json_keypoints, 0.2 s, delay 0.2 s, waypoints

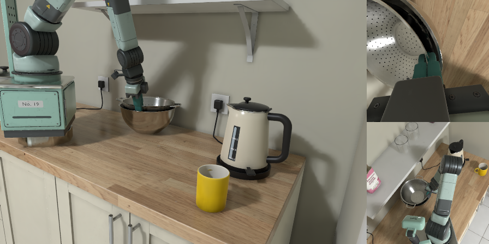R 365 -24 138, 17 36 -92, -39 -83 -40, 6. Camera 292 -1094 391, 23 93 -28, 97 -22 5
{"arm": {"points": [344.3, -67.6, 248.1, 369.9, -13.5, 143.3, 359.7, -35.1, 132.9]}}

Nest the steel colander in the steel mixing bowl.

{"arm": {"points": [344.5, -68.9, 243.9, 369.5, -16.0, 138.7, 361.7, -32.5, 130.4]}}
